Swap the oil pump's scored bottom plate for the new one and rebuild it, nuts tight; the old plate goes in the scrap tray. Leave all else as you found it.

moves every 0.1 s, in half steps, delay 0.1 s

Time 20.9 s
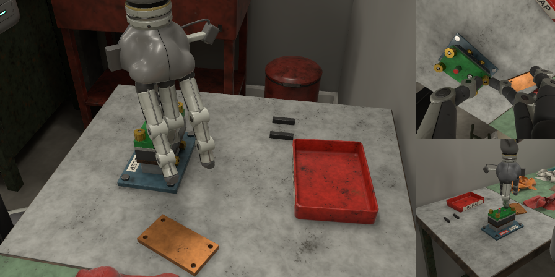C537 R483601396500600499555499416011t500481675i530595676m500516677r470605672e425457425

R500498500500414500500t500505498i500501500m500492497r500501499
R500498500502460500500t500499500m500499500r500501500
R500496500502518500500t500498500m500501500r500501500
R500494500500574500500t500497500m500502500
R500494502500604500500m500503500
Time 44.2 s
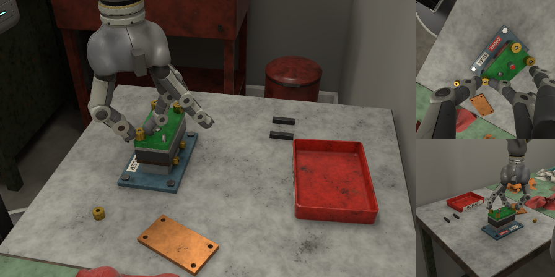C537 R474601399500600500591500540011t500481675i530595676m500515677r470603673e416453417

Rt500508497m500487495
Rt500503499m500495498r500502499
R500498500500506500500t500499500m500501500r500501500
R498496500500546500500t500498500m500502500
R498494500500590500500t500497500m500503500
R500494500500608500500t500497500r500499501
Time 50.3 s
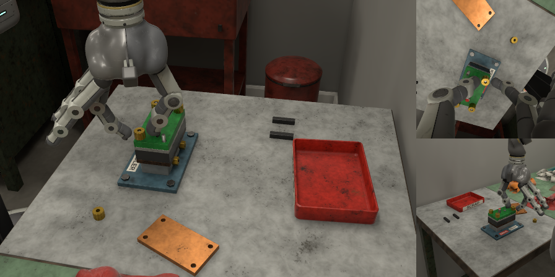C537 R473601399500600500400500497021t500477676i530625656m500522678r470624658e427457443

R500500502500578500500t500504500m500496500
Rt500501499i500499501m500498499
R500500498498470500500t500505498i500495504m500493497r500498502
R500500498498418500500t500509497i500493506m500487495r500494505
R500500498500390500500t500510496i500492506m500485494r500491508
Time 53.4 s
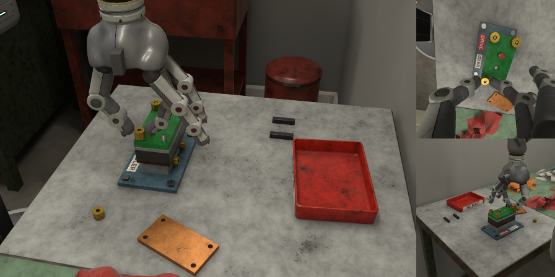C537 R474600399500600499598500483016t500479676i530595676m500518677r470602674e417453420

R498500498500614500500t500498500i500513493m500502500r500511493
R498500500500614500500i500520489r500514491
R498500500500614500500i500519489m500502501r500514490
R498500500500614500500t500499500i500515490r500511492
R500500500500612500500i500510492m500501501r500509493
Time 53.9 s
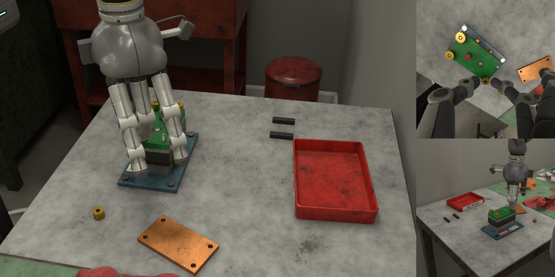C537 R473600399500600500529500404020t500477676i530613666m500520677r470615665e419453428

R500500500500612500500i500507494m500501500r500506495
R500500500500612500500r500503497
R500500500500612500500i500503498r500502498
R500502500500614500500r500503497
R500504502500614500500r500504496
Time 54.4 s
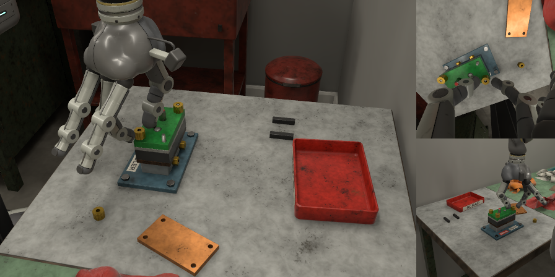C537 R473600399500600500428500431022t500476676i530624657m500522678r470621660e423454436

R500506500498612500500
R500506500498612500500r500504496
R500502500500614500500t500503500m500497500r500503497e519514539
R500500500500614500500t500505500m500495500
R498500500500606500500
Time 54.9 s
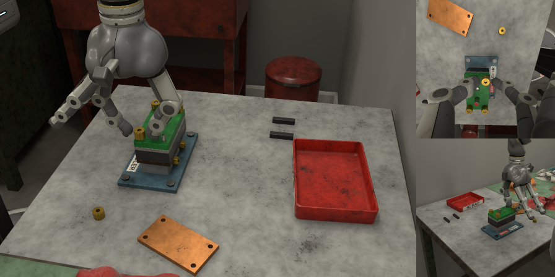C537 R473601399500600500411500545020t500477676i530625657m500521678r470621660e430459450

R500500502500568500500t500501500
R500500500500518500500t500504498i500498502m500493497r500502498
R498500498500458500500t500509497i500494505m500487495r500498501
R498500498500410500500t500511495i500491508m500484493r500495504
R500500498500388500500t500510496i500492507m500485494r500494505
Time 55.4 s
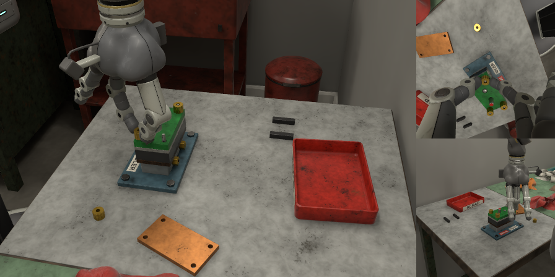C537 R473601399500600500426500567014t500480675i530623659m500517677r470618663e431460452

R500500498500384500500t500511496i500492506m500485494r500495503
R500498498500386500500i500492506r500496502
R500498498500388500500r500497502
R500498498500386500500i500498501r500492505
R502496498500386500500
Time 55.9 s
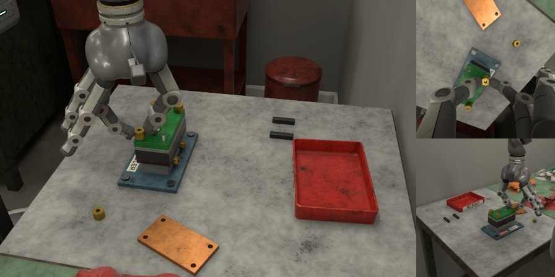C537 R473601399500600500406500465012t500481675i530609670m500516677r470609669e425456440

R502496500500388500500r500495503
R502496500500388500500i500497502m500484494r500497501
R502496500500386500500i500495503
R502496500500386500500r500498501
R502496500500386500500i500498501r500496502
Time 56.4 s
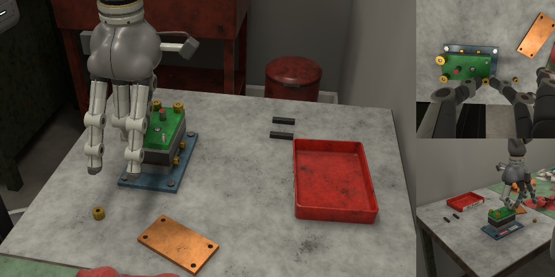C537 R473601399500600499490499401012t500481675i530605672m500517678r470601674e421454431

R502496500502388500500i500498501
R500498500502388500500
R500500500500386500500
R500500502500388500500i500498501r500498501
R500500502500392502500
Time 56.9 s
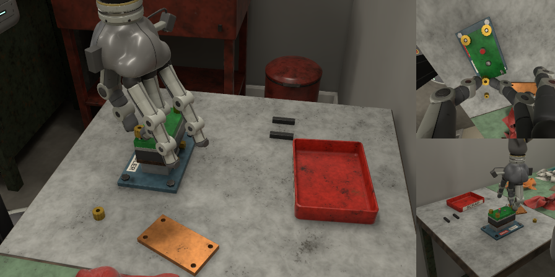C537 R473600399500600500585500447012t500481675i530602673m500517678r470597676e418453422

R500500500500392500500
R500500500500394500500
R500492502500426500500
R500480502500470500500
R498464502
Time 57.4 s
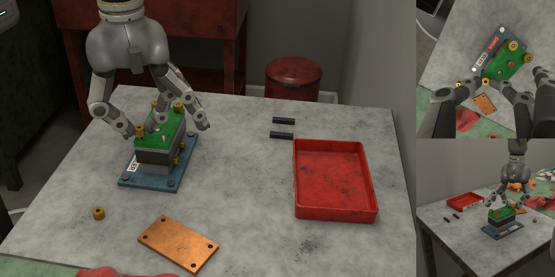C537 R474599399500600500592500538012t500481675i530601674m500517678r470596676e415453416

R498450500
R491448498500486500500
R481452496500460502500
R468472495500436502500
R457496493500418500500
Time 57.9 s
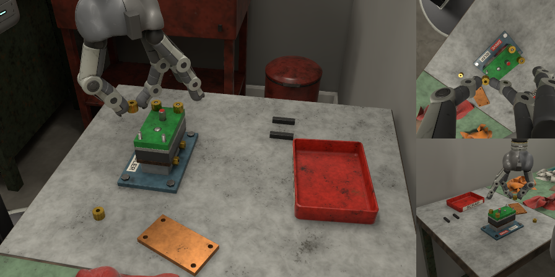C537 R471587399500600500584500554012t500481675i530601674m500517678r470596676e405448420

R454522494500408500500
R452544495500404502500
R456570494500410502500
R464588494500426500500
R474592496500448500500
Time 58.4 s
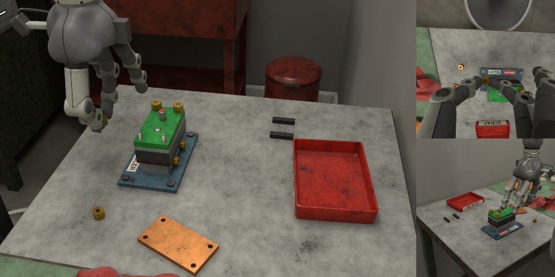C537 R459596397500600500515500599012t500481675i530601674m500517678r470596676e402448415

R485584497498468500500
R492572500498484498500
R496556501500494498500
R498540500500498500500
R500526500
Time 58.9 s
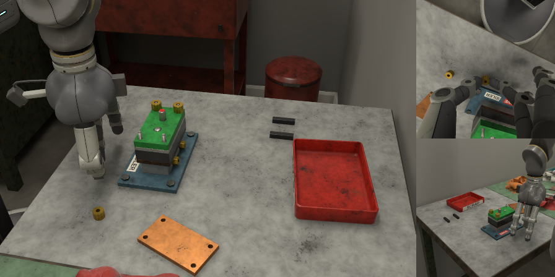C537 R455618396500600500485500599012t500481675i530601674m500517678r470596676e416458404

R500514500t500505498i500499500m500492497
Rt500499500i500499500m500499500
Rt500498500i500501500m500501500
Rt500497500i500501500m500502500
Rt500497500m500503500
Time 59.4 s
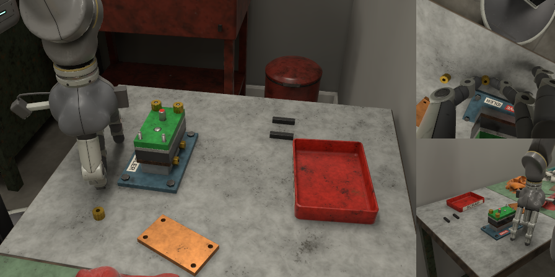C537 R455621396500600500485500599016t500479675i530601674m500518678r470596676e420460403

hold
Ri500507496m500503500r500508496
Rt500498500i500513492r500517490
Ri500517488m500502500r500521487
Ri500514489r500518487
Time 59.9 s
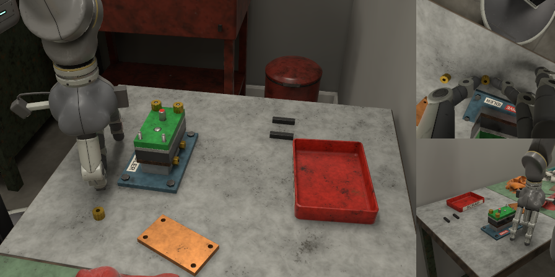C537 R455621396500600500485500599022t500476675i530607671m500522678r470603672e420460403

Ri500511491r500512490
Ri500507494r500507494
Ri500504496r500505496
R500488500t500501500i500502498m500499500
R500468500
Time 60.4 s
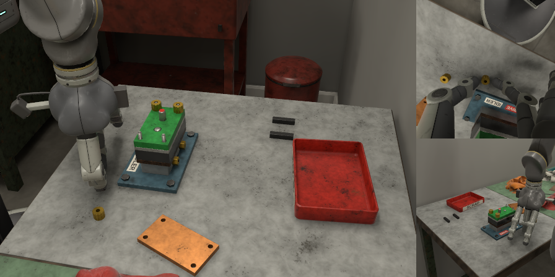C537 R455621396500600500485500599024t500475675i530623658m500523678r470624658e420460403

R500452502i500501499
R503444503500502500500
R514436507500506500500
R526424517500512500500
R543422529500518500500
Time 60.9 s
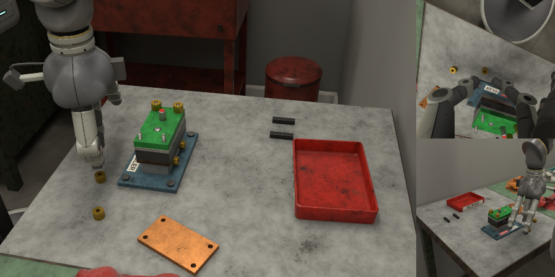C537 R456608397500600500487501599022t500476675i530624657m500522678r470625657e409452408

R561430542500524502500
R577446550502530502500
R586464554502536500500
R582482553500534500500
R575500549500530500500
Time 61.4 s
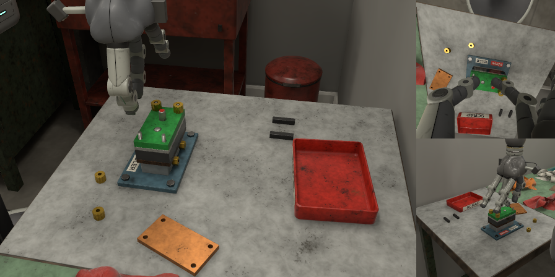C537 R474591409500600500513500599022t500476675i530624657m500522678r470625657e407449418

R560516538502524500500
R538528524502516500500
R520534514500508498500
R507538505
R500534500
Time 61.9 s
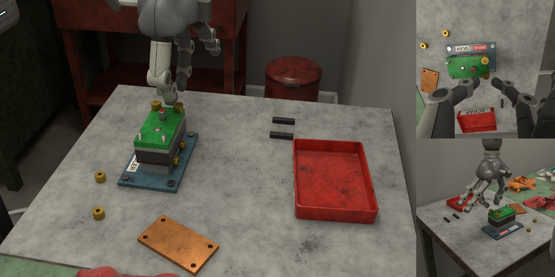C537 R488595418499600500532501595022t500476675i530624657m500522678r470625657e420455419

R500524498
R500512500
hold
hold
hold
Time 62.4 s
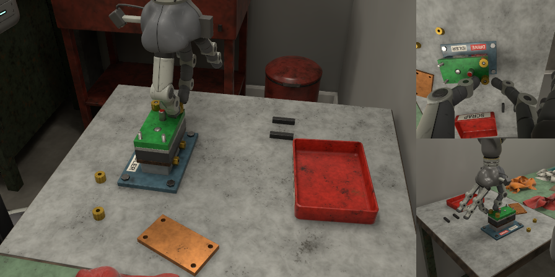C537 R488601418500600500532500595022t500476675i530624657m500522678r470625657e423457418

R498500500t500504500m500495500
hold
Rt500504500m500495500
R500500500500492500500t500501500m500498499
R500500500500452500500t500504499i500497503m500493497r500497503
R500500500500410500500t500508497i500494505m500486494r500493506
